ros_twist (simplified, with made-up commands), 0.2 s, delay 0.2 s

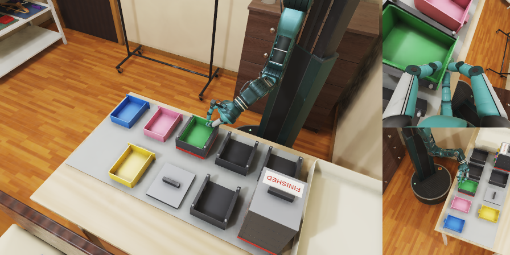R 493 79 71, 39 -50 -77, -83 -55 -6, 15, tips 0 -19 153, 12 7 151, -13 7 152. Base. Camera 947 693 900, -33 -57 -76, -87 49 1

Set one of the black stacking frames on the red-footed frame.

twist: {linear: {x: 0.063, y: 0.085, z: 0.114}, angular: {x: 0.03, y: 0.12, z: 0.51}}
gripper: {position: 0.037}
thumb: {thumb_x: 0.000, thumb_y: 0.000, thumb_z: 0.000}
index: {index_x: -0.005, index_y: -0.003, index_z: 0.002}
middle: {middle_x: 0.012, middle_y: -0.008, middle_z: 0.003}
cmd_vel: {linear: {x: 0.000, y: 0.000}, angular: {z: 0.00}}
